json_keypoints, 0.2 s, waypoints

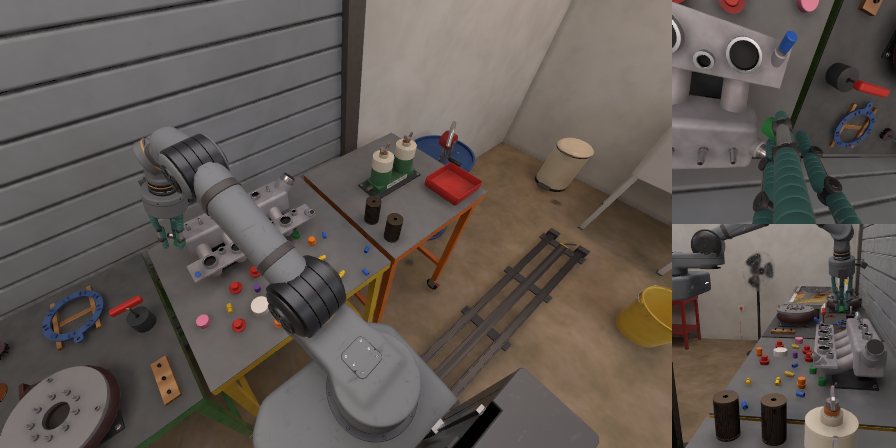R 708 174 1026, 6 24 -97, -86 50 7, 29. Base. Camera 1 121 1717, 52 -40 -76, -61 -79 0
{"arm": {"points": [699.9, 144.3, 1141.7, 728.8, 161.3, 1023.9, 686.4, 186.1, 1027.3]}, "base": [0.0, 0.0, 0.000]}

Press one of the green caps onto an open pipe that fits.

{"arm": {"points": [722.6, 191.1, 1150.6, 754.1, 198.1, 1034.5, 737.1, 212.0, 1032.8]}}
